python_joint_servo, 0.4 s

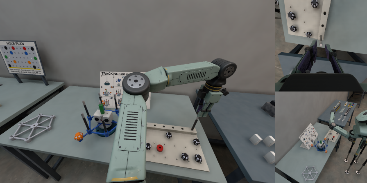R joints 10 112 87 83 69 96 8, 547 -453 185, 0 0 -100, 97 -23 0, 26. Torso joints 620. Base. Camera 242 -22 582, 81 -21 -55, -25 -97 0
arm.servo_j([0.182, 1.947, 1.515, 1.457, 1.206, 1.668, 0.137])
arm.gripper.move(0.026)
torso.move(0.620)
base.move(0.000, 0.000, 0.000)

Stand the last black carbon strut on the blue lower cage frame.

arm.servo_j([0.177, 1.929, 1.528, 1.478, 1.221, 1.645, 0.129])
